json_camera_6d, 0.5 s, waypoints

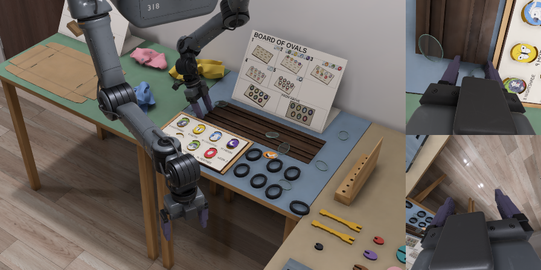R -48 247 1458, 0 77 63, -90 27 -33, 94. L 8 -95 2240, 35 85 39, -57 52 -64, 58. Base. Camera 1361, 0 -77 -63
{"right": {"position": [-0.048, 0.247, 1.458], "rotation": [0.427, 0.572, -0.700, -0.904, 0.271, -0.330], "gripper": 0.094}, "left": {"position": [0.008, -0.095, 2.240], "rotation": [0.746, 0.001, -0.665, -0.567, 0.523, -0.636], "gripper": 0.058}, "base": [0.000, 0.000, 0.000]}

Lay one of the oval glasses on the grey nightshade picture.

{"right": {"position": [-0.048, 0.247, 1.458], "rotation": [0.427, 0.572, -0.700, -0.904, 0.271, -0.330], "gripper": 0.094}, "left": {"position": [0.001, -0.110, 2.257], "rotation": [0.747, 0.001, -0.665, -0.567, 0.523, -0.636], "gripper": 0.058}, "base": [0.000, 0.000, 0.000]}
